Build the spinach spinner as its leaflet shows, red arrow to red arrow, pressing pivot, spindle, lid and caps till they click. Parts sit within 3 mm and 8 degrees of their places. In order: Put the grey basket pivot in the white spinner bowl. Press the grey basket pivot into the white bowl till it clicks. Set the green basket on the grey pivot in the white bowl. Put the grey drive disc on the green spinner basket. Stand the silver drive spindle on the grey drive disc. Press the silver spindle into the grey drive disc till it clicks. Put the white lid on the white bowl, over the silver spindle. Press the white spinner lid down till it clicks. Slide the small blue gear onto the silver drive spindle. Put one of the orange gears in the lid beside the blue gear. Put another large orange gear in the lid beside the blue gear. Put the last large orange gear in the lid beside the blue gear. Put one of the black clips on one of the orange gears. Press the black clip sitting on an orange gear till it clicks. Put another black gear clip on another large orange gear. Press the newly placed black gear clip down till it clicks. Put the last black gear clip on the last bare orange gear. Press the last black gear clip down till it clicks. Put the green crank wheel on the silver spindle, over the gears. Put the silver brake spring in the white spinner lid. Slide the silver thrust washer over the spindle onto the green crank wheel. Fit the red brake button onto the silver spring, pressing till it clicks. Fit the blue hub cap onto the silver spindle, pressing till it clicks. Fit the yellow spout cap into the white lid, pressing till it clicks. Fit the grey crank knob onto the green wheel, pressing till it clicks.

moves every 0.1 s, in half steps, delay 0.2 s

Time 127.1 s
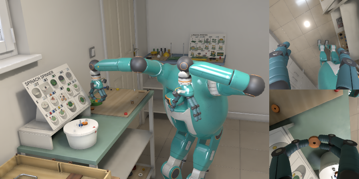C519 R436658656500600500580500440023t500479629i512518630m488520630e502593622 L552636546500600500435500576126t500575645i512426647m488426647e621599527

hold
B501499505
B502496518
B505492535
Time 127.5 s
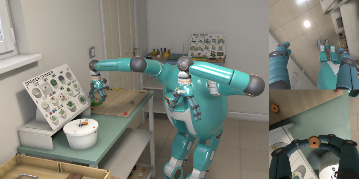C519 R436659656500600500580500440023t500478629i512518630m488520630e502594622 L552636546500600500435500576126t500575645i512426647m488426647e621599527

B507489550
B508487559
B508487560
B507488554
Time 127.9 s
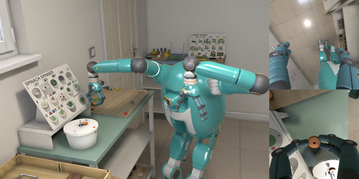C519 R434659643500600500585500448023t500478629i512518630m488520630e502593615 L560636544500600500428500569126t500575645i512426647m488426647e630599532

B506491542
B503495524
hold
hold
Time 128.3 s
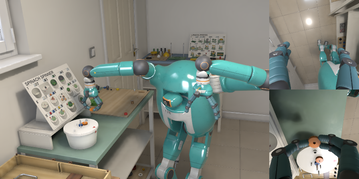C519 R433659621500600500593500463023t500478629i512518630m488520630e504594604 L572636544500600500417500556126t500575645i512426647m488426647e644599543

hold
hold
hold
R496496485500498500500
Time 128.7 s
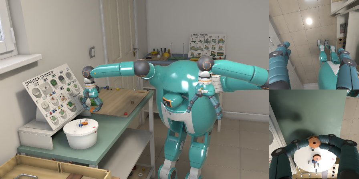C519 R433659619500600500593500464023t500478629i512518630m488520630e505594603 L574636544500600500417500555126t500575645i512426647m488426647e645599544

R490492467
R483490449500496500500
R479486434500494500500
R474484421500492500500
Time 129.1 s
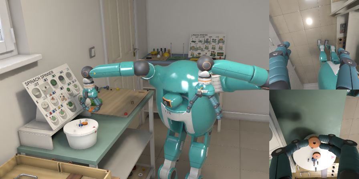C519 R432658615500600500594500465023t500478629i512518630m488520630e505594603 L574636544500600500417500555126t500575645i512426647m488426647e645599544

R472486414498492499500
R472500414498492499500
R472512420497492501500t500504499i500496498
R477518438497494501500t500505498m500497499
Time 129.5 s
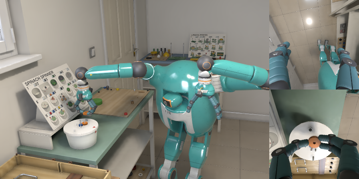C519 R427655599500600501595500470023t500478629i512518630m488520630e500596603 L574636543500600500417500555126t500575645i512426647m488426647e645599544

R484518458499496502500i500495497m500496499
R493512477i500496498m500497500
R497504492498498499500t500503499m500498500
hold
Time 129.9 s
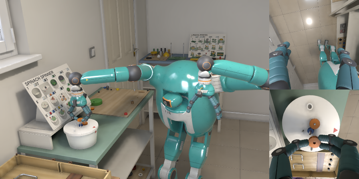C519 R422658585500600501597500474023t500479629i512518630m488520630e493601604 L574636543500600500417500555126t500575645i512426647m488426647e645599544

hold
hold
hold
R502510501499504502500
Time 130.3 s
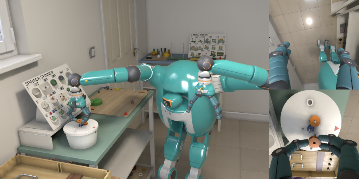C519 R421659584501600500597499475023t500479630i512518630m488520631e492601604 L574636544500600500417500555126t500575645i512426647m488426647e645599544

R504518502499508502500
R504518502500506500500
R500512500e500500500
R500512500e496498500
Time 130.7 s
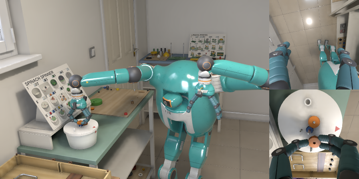C519 R422661584500600499596500472023t500479630i512518630m488520631e494602603 L574636543500600500417500555126t500575645i512426647m488426647e645599544

R500512500
R500512500
R500516500
R500518500
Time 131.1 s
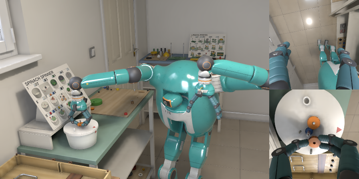C519 R422664584500600499596500471023t500479630i512518630m488520631e493602603 L574636544500600500417500555126t500575645i512426647m488426647e645599544

R500520500
R500514500
hold
hold
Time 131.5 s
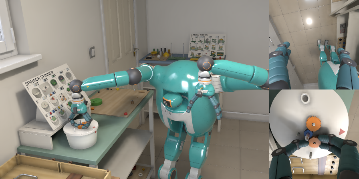C519 R422668584500600500596500471023t500479630i512518630m488520631e494604603 L574636543500600500417500555126t500575645i512426647m488426647e645599544

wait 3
R499502502
hold
hold
Rt500502499i500498499
Rt500501500i500499500m500499500
Rt500498500i500502500m500502500
Rt500497500i500503500m500503500
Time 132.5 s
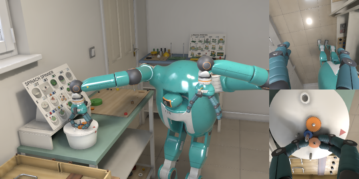C519 R422668584500600499596500471023t500479630i512518630m488520630e494605603 L574636543500600500417500555126t500575645i512426647m488426647e645599544

Rt500497500i500503500m500503500
hold
Ri500502500
Rt500499500
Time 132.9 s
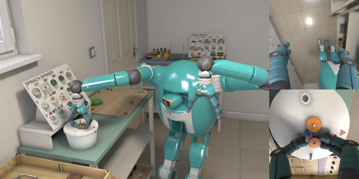C519 R422668585500600500596500471028t500476629i512520630m488522630e494605603 L574636543500600500417500555126t500575645i512426647m488426647e645599544

Rt500499500m500502500
Rm500502501
Ri500501501
Rm500502501
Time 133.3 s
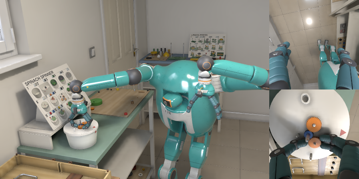C519 R422668585500600500596500471030t500475629i512521630m488523630e493605603 L574636543500600500417500555126t500575645i512426647m488426647e645599544

hold
R501490503t500498500i500507501m500505501
R500468509i500508501m500506501
R501452529i500505500m500503500
R503448558502498501500i500501500m500499500
R513454580i500499500
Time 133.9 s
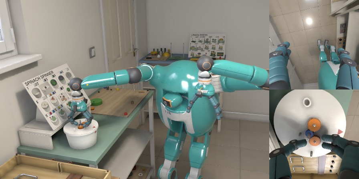C519 R422663586500600499596500471037t500473629i512527631m488527631e494603603 L574636543500600500417500555126t500575645i512426647m488426647e645599544

R526460590501498498500
R533466595501496498500i500499500e532460507
R534470596e526460509
R534472598503498499500e522464510
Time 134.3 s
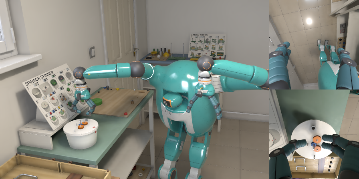C519 R425655601500600499596500472037t500473629i512527631m488526631e499595604 L574636543500600500417500555126t500575645i512426647m488426647e645599544

R534478598503498499500e516472509
R533478600502496501500e513466515
R530482601e502468516
R528488602503498499500e491466520
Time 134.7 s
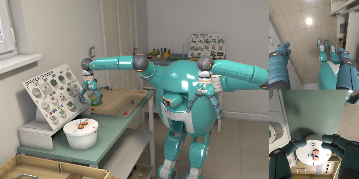C519 R433648625500600499597500475037t500473629i512526631m488526631e504587606 L574636543500600500417500555126t500575645i512426647m488426647e645599544

R522492604503498499500
R519496607503496499500
R514506607
R504516605503498499500
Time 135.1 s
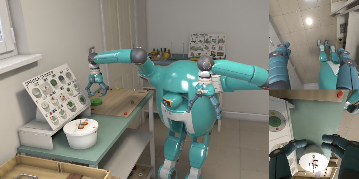C519 R438645648500600499597500477037t500473629i512526631m488526631e503579611 L574636543500600500417500555126t500575645i512426647m488426647e645599544

R496526603503498499500
R487534599503498499500e423482547
R479544593503498499500
R472554584502496501500
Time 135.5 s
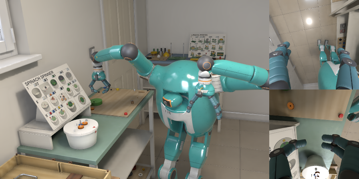C519 R439649670500600499598500479037t500473629i512526631m488526631e491574618 L574636543500600500417500555126t500575645i512426647m488426647e645599544

R464560576
R455566568502498501500
R450572559503498499500
R449576547502498501500
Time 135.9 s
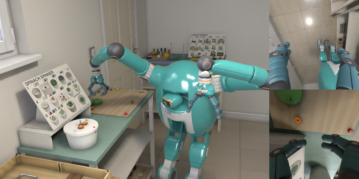C519 R431661688500600500598500481037t500473629i512526631m488526631e471574630 L574636543500600500417500555126t500575645i512426647m488426647e645599544

R451576537499498502500
R457568527499498502500
R468556519502498501500
R479536508
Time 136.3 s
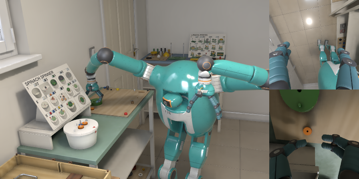C519 R420678698501600499599499483036t500473629i512526631m488526631e455582642 L574636543500600500417500555126t500575645i512426647m488426647e645599544

R493516501
R500502500499500502500
hold
R500500500
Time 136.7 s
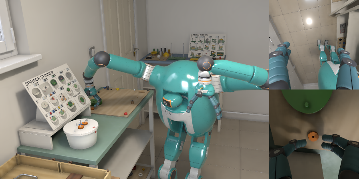C519 R417685700501600500599499484036t500473629i512526631m488526631e449588646 L574636543500600500417500555126t500575645i512426647m488426647e645599544

R499508502
R498522505
R498532505
R498532504
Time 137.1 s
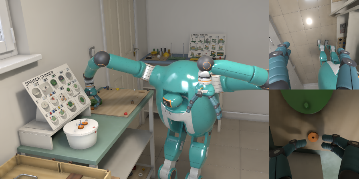C519 R417686700500600500599500484036t500473629i512526631m488526631e449588646 L574636543500600500417500555126t500575645i512426647m488426647e645599544

R499522502
R500510500
hold
Rm500501501
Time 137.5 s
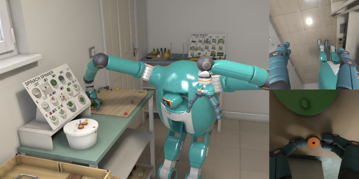C519 R416691701500600500599500484036t500473629i512526630m488525630e447591648 L574636543500600500417500555126t500575645i512426647m488426647e645599544

Rt500505501i500496501m500496501
hold
Rt500504500i500495501
Rt500503499i500495500m500495500
Ri500495500m500495500
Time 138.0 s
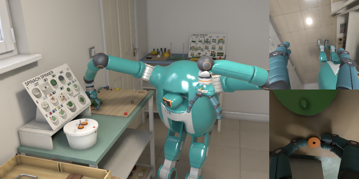C519 R417691701500600500599500484032t500476630i512524631m488524630e447591648 L574636543500600500417500555126t500575645i512426647m488426647e645599544

Rt500502500i500495500m500495500
Rt500498500i500495500m500500501
Ri500495500
Rt500500499i500499500m500499500
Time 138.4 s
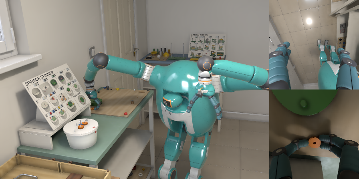C519 R417691701500600500599500484025t500478629i512519631m488521630e447591648 L574636543500600500417500555126t500575645i512426647m488426647e645599544

Rt500503499m500498500
Rt500506498i500499499m500496499
Ri500498499m500495499
Ri500497499m500495499
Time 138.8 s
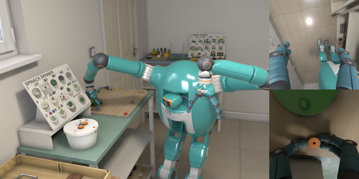C519 R417691701500600500599500484025t500478629i512518630m488521630e447591648 L574636543500600500417500555126t500575645i512426647m488426647e645599544

Rt500504499i500496499
Rm500495499
hold
hold
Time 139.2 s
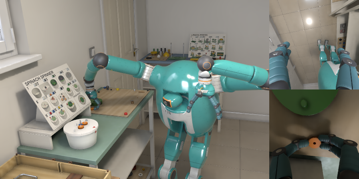C519 R417691701500600500599500484023t500479629i512518630m488520630e447591648 L574636543500600500417500555126t500575645i512426647m488426647e645599544

R503486499500496500500
R509466495500490500500
R525444487500482500500
R544430480500472500500
R558426473501466498500
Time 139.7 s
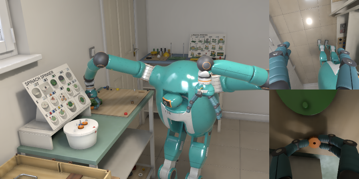C519 R417688700500600500599500487023t500479629i512518630m488520630e448589647 L573636544500600500417500555126t500575645i512426647m488426647e645599544

R566430464501464498500e569436467
R567436453501464498500
R561440441501462498500
R544452423499462497500
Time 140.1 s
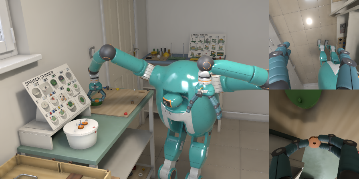C519 R429672695500600500599500511023t500479629i512518630m488520630e461576640 L574636543500600500417500555126t500575645i512426647m488426647e645599544

R525464408498462499500
R500476400500464500500
R482484396501464498500
R471492396499462497500
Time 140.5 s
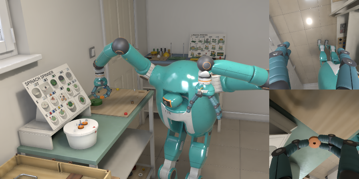C519 R439661679499600500592500539023t500479629i512518630m488520630e481567629 L574636543500600500417500555126t500575645i512426647m488426647e645599544

R466496398498462499500
R464496397497464501500
R464496397497464501500
R464496397498462499500
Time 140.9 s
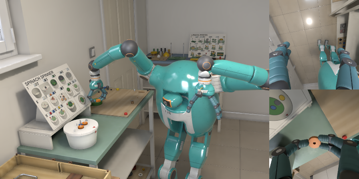C519 R434659656500600501577499563023t500479629i512518630m488520630e492570620 L574636543500600500417500555126t500575645i512426647m488426647e645599544

R464496399498462499500e502534475
R464496399499464502500e500538474
R464496397499464502500
R467494396497462501500
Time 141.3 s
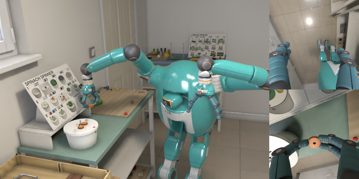C519 R427658634501600500556499583023t500479629i512518630m488520630e494576615 L574636544500600500417500555126t500575645i512426647m488426647e645599544

R468496399497462501500
R469498401497464501500e481542483
R474500405498468499500e479544484
R480506421500472500500e479542489 Le496502498
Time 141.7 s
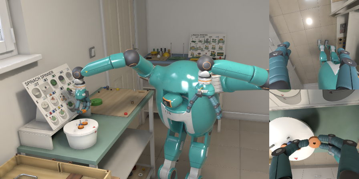C519 R420657611500600501531499595023t500479629i512518630m488520630e492582612 L574636544500600500417500555126t500575645i512426647m488426647e645599544

R486510443499480502500e481540488
R492504468497488501500e496522494
hold
hold
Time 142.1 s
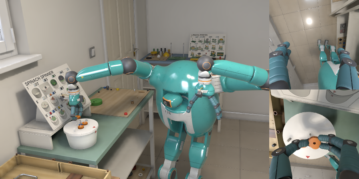C519 R415658594500600501510499599023t500479629i512517630m488520630e487592609 L573636543500600500417500555126t500575645i512426647m488426647e645599544

hold
R495510498500506500500
R491518496500510500500
R493518497500508500500
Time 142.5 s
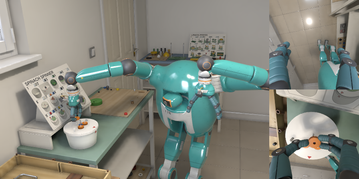C519 R415659593500600500508500600023t500479629i512517630m488520630e487593609 L574636544500600500417500555126t500575645i512426647m488426647e645599544

R498514499
R500512500
R500512500
R500512500
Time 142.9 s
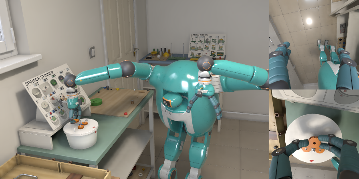C519 R414662592500600500514500599023t500479629i512517630m488520630e485595608 L574636543500600500417500555126t500575645i512426647m488426647e645599544

R500516500
R500520500
R500520500
R500512500
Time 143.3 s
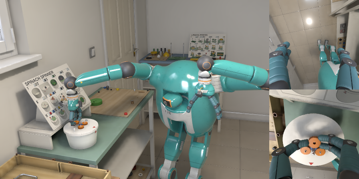C519 R414664592500600500513500599023t500479629i512517630m488520630e485597608 L574636543500600500417500555126t500575645i512426647m488426647e645599544

R500504500
hold
hold
Rt500502499i500498499m500498499
